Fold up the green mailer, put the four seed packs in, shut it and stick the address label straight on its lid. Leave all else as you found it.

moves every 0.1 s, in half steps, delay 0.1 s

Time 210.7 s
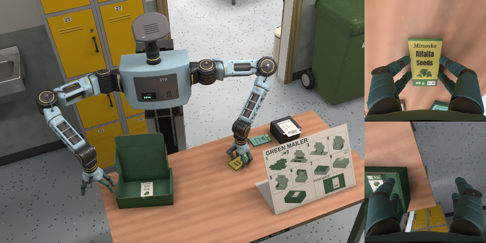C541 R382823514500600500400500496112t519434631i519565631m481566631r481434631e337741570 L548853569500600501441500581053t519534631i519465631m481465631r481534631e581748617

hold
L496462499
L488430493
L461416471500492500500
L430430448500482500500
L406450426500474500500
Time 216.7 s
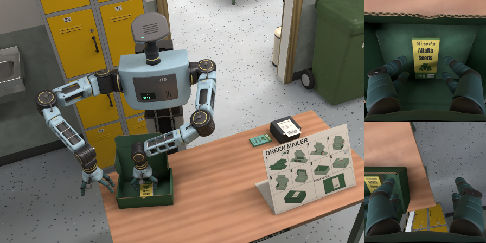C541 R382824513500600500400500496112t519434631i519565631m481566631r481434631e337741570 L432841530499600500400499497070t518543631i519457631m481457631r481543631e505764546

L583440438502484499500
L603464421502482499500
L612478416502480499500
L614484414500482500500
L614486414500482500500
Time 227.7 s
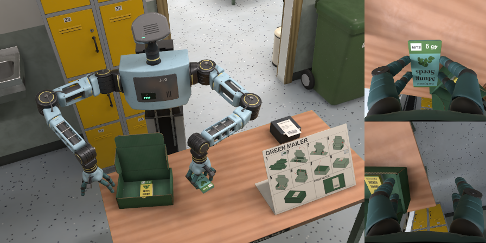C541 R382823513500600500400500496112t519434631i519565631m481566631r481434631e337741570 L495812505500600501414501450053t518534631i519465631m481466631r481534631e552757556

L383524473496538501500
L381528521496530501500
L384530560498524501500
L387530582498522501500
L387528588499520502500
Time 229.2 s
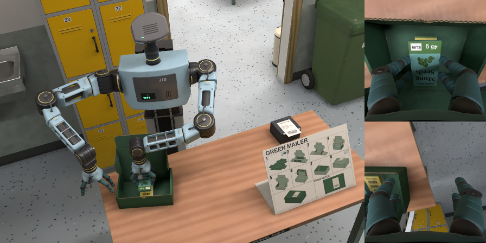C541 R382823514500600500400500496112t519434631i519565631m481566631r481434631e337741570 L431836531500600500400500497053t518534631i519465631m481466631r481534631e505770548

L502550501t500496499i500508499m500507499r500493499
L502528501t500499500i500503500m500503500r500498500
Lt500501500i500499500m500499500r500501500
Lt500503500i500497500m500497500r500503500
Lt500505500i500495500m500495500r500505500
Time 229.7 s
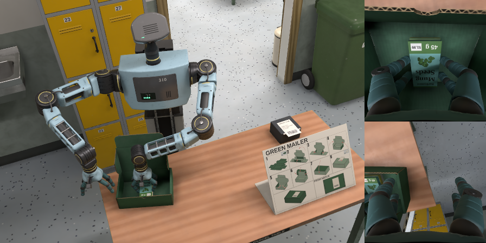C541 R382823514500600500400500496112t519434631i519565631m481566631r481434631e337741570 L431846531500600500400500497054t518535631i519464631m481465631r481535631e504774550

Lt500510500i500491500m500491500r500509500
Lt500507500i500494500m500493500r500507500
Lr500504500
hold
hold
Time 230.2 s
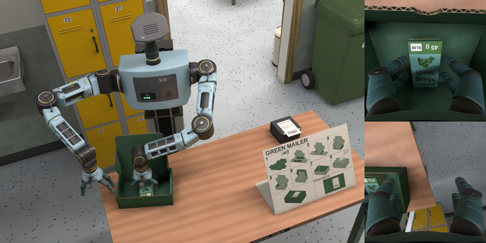C541 R382823514500600500400500496112t519434631i519565631m481566631r481434631e337741570 L431847531500600500400500497071t518544631i519457631m481457631r481543631e504774550

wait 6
L505498503
hold
hold
hold
hold
Le497486495
Le490460484
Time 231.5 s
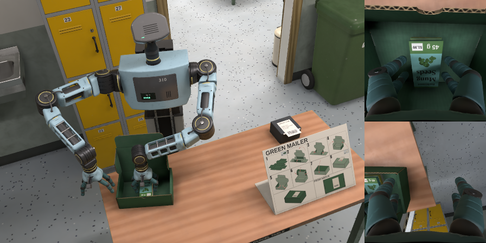C541 R382823514500600500400500496112t519434631i519565631m481566631r481434631e337741570 L432847531500600500400500497071t518544631i519457631m481456631r481543631e504774549

L501498502e484434477
Le475420476
Le468414480
Le467424486
L504498501
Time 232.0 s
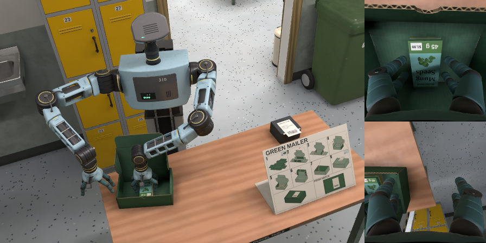C541 R382824513500600500400500496112t519434631i519565631m481566631r481434631e337741570 L431847531500600500400500497071t518544631i519457631m481456631r481543631e501762546

hold
hold
hold
hold
L501462502
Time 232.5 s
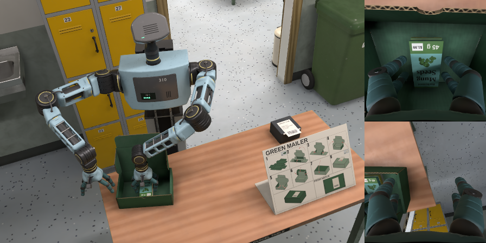C541 R382823513500600500400500496112t519434631i519565631m481566631r481434631e337741570 L432847531500600500400500497071t518544631i519457631m481456631r481543631e499756545

L504426499i500499500r500501500
L519400487
L541400475t500502500i500498500m500498500r500502500
L571422456
L595446446t500502500i500498500m500498500r500502500e582458497
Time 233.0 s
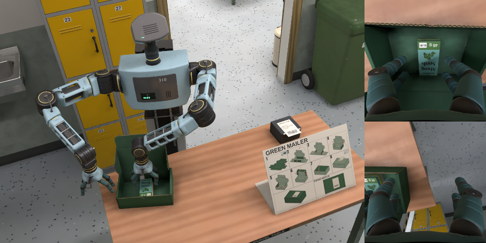C541 R382823514500600500400500496112t519434631i519565631m481566631r481434631e337741570 L435832528499600499400499497073t518545631i519456631m481456631r481544631e504748543

L618468454502496499500i500498500r500502500
L632482469502490499500t500502500i500498500m500498500r500502500
L642492489502486499500
L644496503499484498500t500502500i500498500m500498500r500502500
L645498515499484498500
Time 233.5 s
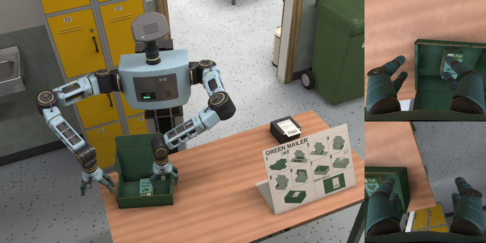C541 R382824513500600500400500496112t519434631i519565631m481566631r481434631e337741570 L459826520499600500400499492077t518547631i519454631m481454631r481546631e524741543

L643502524499484498500
L641504533502484499500m500499500
L638506544502484499500e613488567
L635506555501484498500e605490575
L629508565501484498500
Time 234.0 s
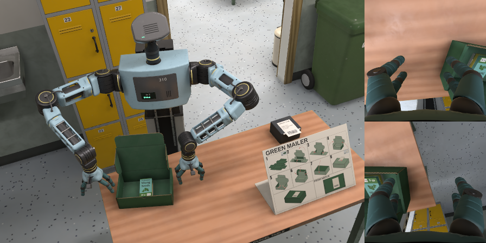C541 R382824514500600500400500496112t519434631i519565631m481566631r481434631e337741570 L488827526499600500402498481079t518548631i519453631m481453631r481547631e549738553

L627508572501486498500e606518604
L625508572502486499500e602536620
L625510574502486499500e597544638
L627510572501484498500e583542650
L627510574501484498500
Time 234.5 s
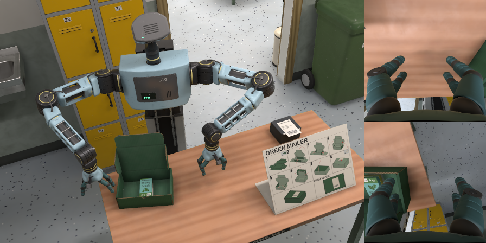C541 R382823514500600500400500496112t519434631i519565631m481566631r481434631e337741570 L514828539498600500404498471079t518548631i519452631m481452631r481547631e571742576

L627508572501484498500
L627508572501484498500
L626508570501484498500e512522660
L630508567501484498500e496516648
L632508560501486498500
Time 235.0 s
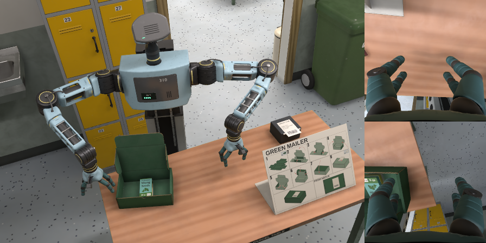C541 R382823514500600500400500496112t519434631i519565631m481566631r481434631e337742570 L539830553498600500408498460079t518548631i519452631m481452631r481547631e581749610

L638506552501486498500
L640504543501486498500
L642502536501486498500e479506570
L643502532501486498500
L643502524499488498500
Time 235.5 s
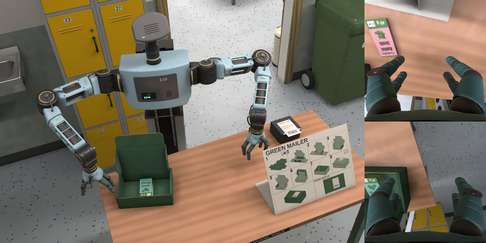C541 R382823514500600500400500496112t519434631i519565631m481566631r481434631e337741570 L567831562498600500413498451079t518548631i519452631m481452631r481547631e577750632

L645502515499488498500
L646504502499490496500e507502480
L637506492501490496500e512504466
L599504492
L555502496
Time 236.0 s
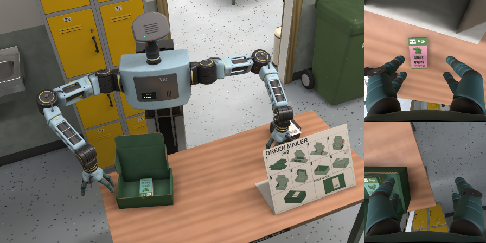C541 R382823514500600500400500496112t519434631i519565631m481566631r481434631e337741570 L596832563498600500417499445079t518548631i519452631m481452631r481547631e577751634

hold
hold
hold
hold
hold
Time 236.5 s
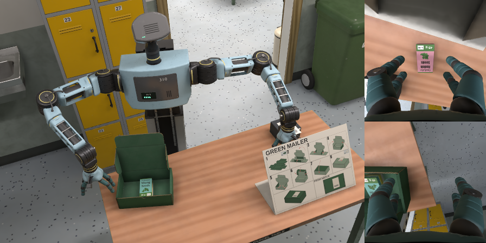C541 R382823514500600500400500496112t519434631i519565631m481566631r481434631e337741570 L600832563500600500417500444079t518548631i519452631m481452631r481547631e578751631

hold
L496500501
hold
hold
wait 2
L493524512t500497500i500504500m500504500r500496500
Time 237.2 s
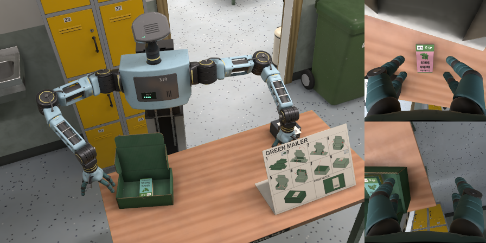C541 R382823514500600500400500496112t519434631i519565631m481566631r481434631e337741570 L600832563500600500417500444079t518548631i519452631m481452631r481547631e578751631

L487548522t500494500i500509500m500509500r500491500
L483570529t500498500i500503500m500503500r500497500
L483576529t500494500i500508500m500508500r500492500
L486574524t500501500i500498500m500498500r500502500
L490570517
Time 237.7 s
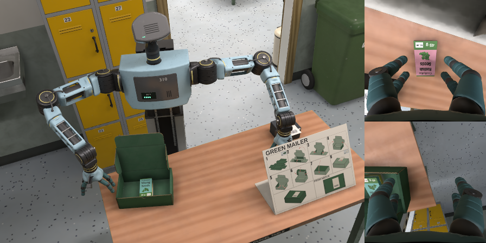C541 R382823514500600500400500496112t519434631i519565631m481566631r481434631e337741570 L598843567500600500417500444067t518543631i519459631m481459631r481541631e578751631

L492556510t500502500e510492466
L497540505e508492469
L497522505e505494480
L499508502
hold
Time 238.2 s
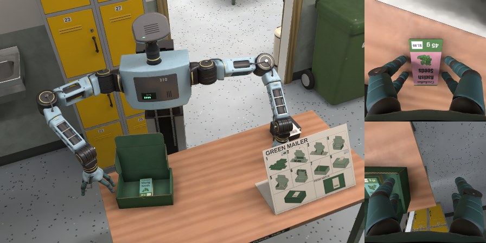C541 R382823513500600500400500496112t519434631i519565631m481566631r481434631e337741570 L597853568500600500417500444072t518544631i519456631m481456631r481544631e580749625

Lt500495500i500505500m500505500r500495500
hold
Lt500495500
Lt500495500i500505500m500505500r500495500
Lt500495500i500505500m500505500r500495500
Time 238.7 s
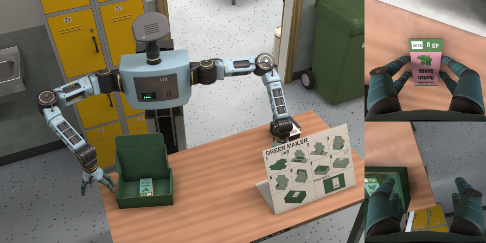C541 R382823514500600500400500496112t519434631i519565631m481566631r481434631e337741570 L597853568500600500417500444062t518539631i519460631m481460631r481540631e580749625

Lt500495500i500505500m500505500r500495500
Lt500495500i500505500m500505500r500495500
Lt500500501i500500499m500505500r500495500
Lt500498500i500504500
Lt500494499i500510499m500509499r500491499
Lt500492498i500512498m500510498r500490498
Lt500493499i500511499
hold
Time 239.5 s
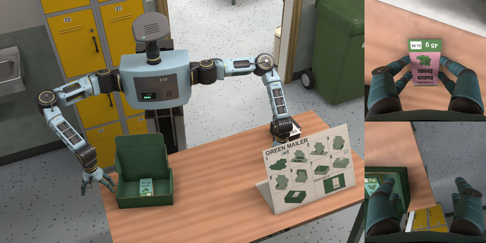C541 R382823514500600500400500496112t519434631i519565631m481566631r481434631e337741570 L597853568500600500417500444053t518534631i519465631m481465631r481534631e580749625

Lm500510499
hold
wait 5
L496462501e497488519
L487428499
L459412494498504501500
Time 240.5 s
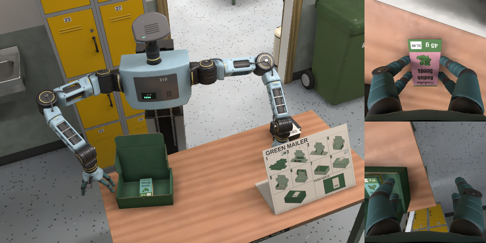C541 R382823513500600500400500496112t519434631i519565631m481566631r481434631e337741570 L596851568500600500417500444053t518534631i519465631m481465631r481534631e579749625

L424420487500508500500
L393440479500512500500
L375456473500514500500
L364466472501514502500e503500489
L360470473501516502500e506504478
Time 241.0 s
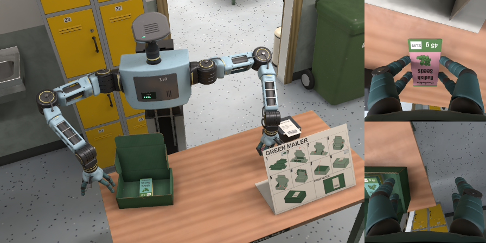C541 R382823514500600500400500497112t519434631i519565631m481566631r481434631e337741570 L579837564500600500414500449053t518534631i519465631m481465631r481534631e578746632

L360470473501516502500e509510464
L362470471501516502500
L364474462501516502500
L367478453501516502500
L371484443501516502500
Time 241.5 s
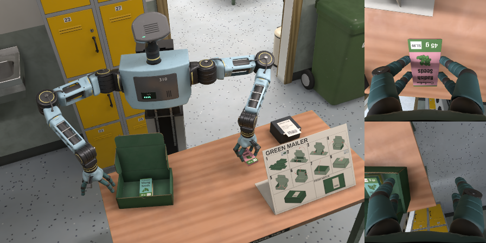C541 R382823514500600500400500496112t519434631i519565631m481566631r481434631e337741570 L551832558500600500409500459053t518534631i519465631m481465631r481534631e580747624

L377486434499516502500
L378488429499516502500
L378488425499516502500
L378488425498516501500
L380490424498516501500e446498353
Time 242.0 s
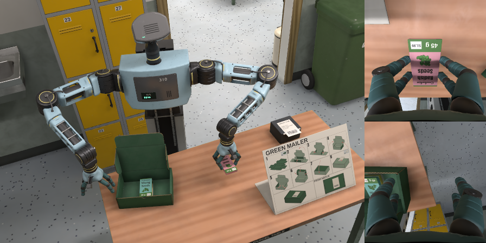C541 R382823514500600500400500496112t519434631i519565631m481566631r481434631e337741570 L526829544500600501405500470053t518534631i519465631m481465631r481534631e579748596

L380488424498516501500e431498359
L380488424499518502500
L380488424499518502500
L381490426499516502500
L380488424498516501500
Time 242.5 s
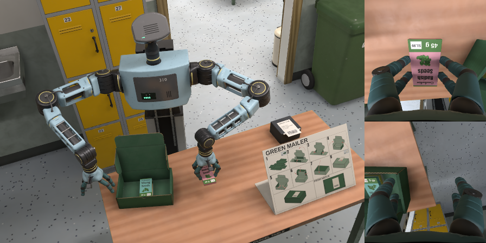C541 R382823513500600500400500496112t519434631i519565631m481566631r481434631e337741570 L502827528500600501402500482053t518534631i519465631m481465631r481534631e566748568

L381488426498516501500
L376490438498516501500
L371492452499514502500
L366496470499510502500
L361496483499508502500e378510454
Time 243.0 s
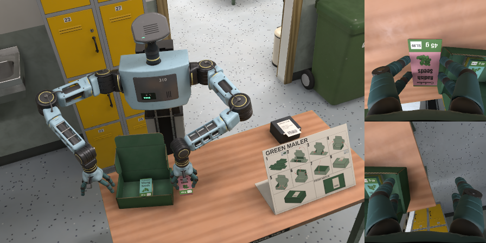C541 R382823513500600500400500496112t519434631i519565631m481566631r481434631e337741570 L476826515500600501400500492053t518534631i519465631m481465631r481534631e544750550

L360498494498506501500e377508465
L362498502498506501500e377508475
L371502522e391510486
L381506544499504502500
L399510571
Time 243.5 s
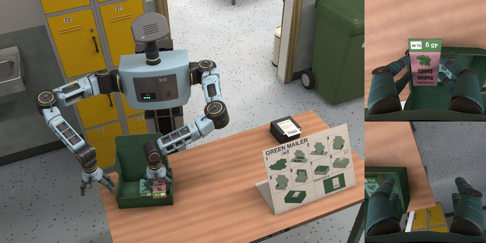C541 R382824513500600500400500496112t519434631i519565631m481566631r481434631e337741570 L448826515500600501400501496053t518534631i519465631m481465631r481534631e519752543

L415516585
L437536581
L455558564
L473576540
L489578520
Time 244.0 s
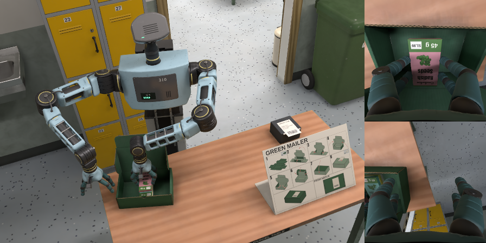C541 R382823514500600500400500496112t519434631i519565631m481566631r481434631e337741570 L432833529500600500400500497053t518534631i519465631m481465631r481534631e506756544

L498566509
L503548503t500495499i500508499m500507499r500493499
L503526503t500498500i500503500m500502500r500498500
Lt500501500i500499500m500499500r500501500
L502504501t500503500i500497500m500497500r500503500
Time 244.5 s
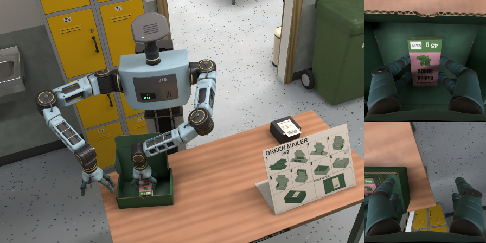C541 R382823514500600500400500496112t519434631i519565631m481566631r481434631e337741570 L431844531500600501400500497053t518534631i519465631m481465631r481535631e502762545

Lt500505500i500495500m500495500r500505500
Lt500509500i500491500m500491500r500509500
Lt500507500i500494500m500493500r500507500
Lm500496500r500504500
Lt500501500
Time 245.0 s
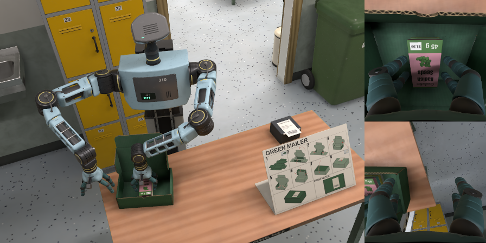C541 R382824513500600500400500496112t519434631i519565631m481566631r481434631e337741570 L431844531499600500400499497070t518543631i519457631m481457631r481543631e502763546

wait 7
L505498503
hold
hold
hold
hold
R512482505502508499500t500504501i500496501m500496501r500504501 L502460501
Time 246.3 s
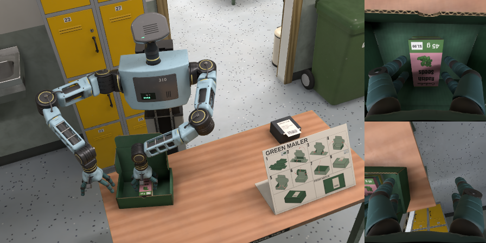C541 R382823514500600500400500496112t519434631i519565631m481566631r481434631e337741570 L432844531499600500400499497071t518543631i519457631m481457631r481543631e503763545

R523468508502516501500t500509503i500487504m500487504r500513504 L502422501500498500500t500501500i500499500m500499500r500501500
R532454512503522503500t500505500i500496500m500495500r500505500 L504396501498492501500
R535450514503524503500t500506501i500491502m500491502r500508502 L509394502500484500500t500503500i500497500m500497500r500504500
R535450515503524503500t500500499i500501498m500501498r500498498 L512402499500472500500i500497500m500497500
R535450514503526503500t500503499i500499498m500499498r500500498 L512408499502460499500t500505500i500495500m500495500r500505500
